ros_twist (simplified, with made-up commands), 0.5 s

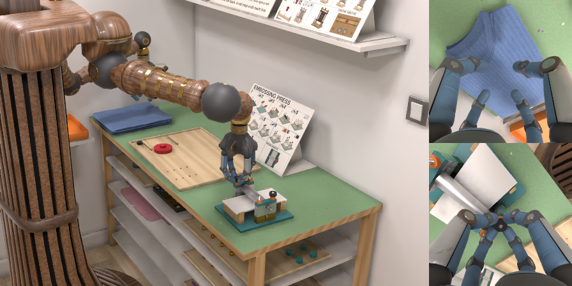R 474 -424 118, 0 0 -100, 17 99 0, 21, tips 0 -20 178, 20 0 179, -1 21 178, -20 0 179. L 665 507 137, 0 0 -100, 0 -100 0, 70, tips 0 45 179, 45 0 179, 0 -45 179, -45 0 179. Base. Camera -705 -1751 1030, 57 71 -40, 78 -62 1

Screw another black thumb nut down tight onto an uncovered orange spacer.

right_twist: {linear: {x: 0.000, y: 0.000, z: 0.000}, angular: {x: 0.00, y: 0.01, z: -1.88}}
right_gripper: {position: 0.006}
right_thumb: {thumb_x: 0.000, thumb_y: 0.000, thumb_z: 0.000}
right_index: {index_x: 0.000, index_y: 0.000, index_z: 0.000}
right_middle: {middle_x: 0.000, middle_y: 0.000, middle_z: 0.000}
right_ring: {ring_x: 0.000, ring_y: 0.000, ring_z: 0.000}
left_twist: {linear: {x: 0.000, y: 0.000, z: 0.000}, angular: {x: 0.00, y: 0.00, z: 0.00}}
left_gripper: {position: 0.070}
left_thumb: {thumb_x: 0.000, thumb_y: 0.000, thumb_z: 0.000}
left_index: {index_x: 0.000, index_y: 0.000, index_z: 0.000}
left_middle: {middle_x: 0.000, middle_y: 0.000, middle_z: 0.000}
left_ring: {ring_x: 0.000, ring_y: 0.000, ring_z: 0.000}
cmd_vel: {linear: {x: 0.000, y: 0.000}, angular: {z: 0.000}}
